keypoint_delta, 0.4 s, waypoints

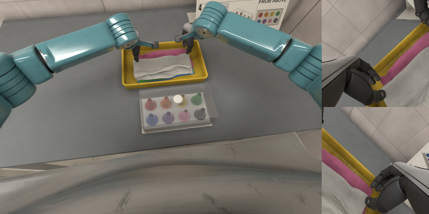R 107 481 482, 0 100 -1, -12 1 99, 24, tips 16 28 123, 21 66 124, 4 69 124. L -97 481 444, 0 100 -1, 11 -1 -99, 25, tips 16 -28 124, 21 -67 125, 4 -68 125. Base. Head -9 66. Camera 546, 0 91 41, 100 0 0

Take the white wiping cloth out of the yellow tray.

R501537502501501496500501505t499496502i500502501m500501501 L500537502501499496500499505t500503500i500498500m500500500 B500500500 E500500
